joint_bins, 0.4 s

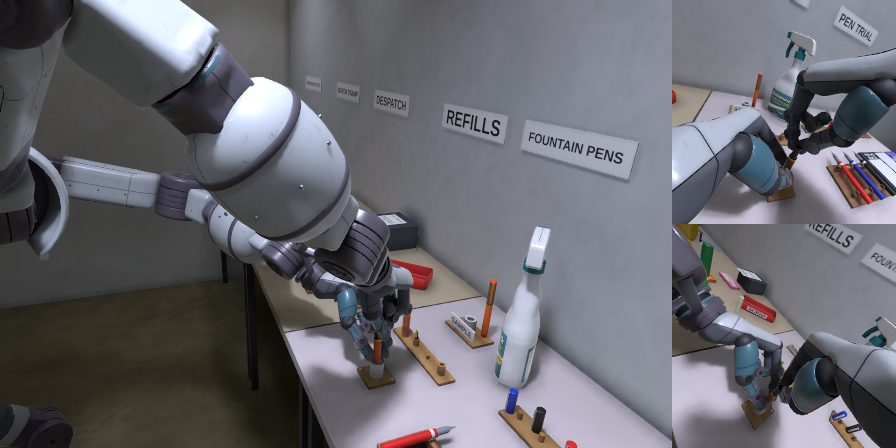R joints 30 132 -42 113 22 11 94, 552 -630 108, 7 1 -100, 99 10 7, 0, tips 18 56 150, 25 68 153, 9 55 91. L joints 104 -16 -91 77 40 -38 103, 556 -614 57, -31 -70 -64, -91 42 -1, 0, tips 21 -43 153, 24 -71 155, 9 -56 78. Torso joints 383. Camera 26 -1035 559, 66 66 -36, 72 -69 3

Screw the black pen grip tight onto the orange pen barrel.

127 128 128 127 128 128 128 7 127 121 130 126 135 130 128 128 128 128 128 128 127 129 128 128 0 128 128 128 127 127 129 128 128 128 128
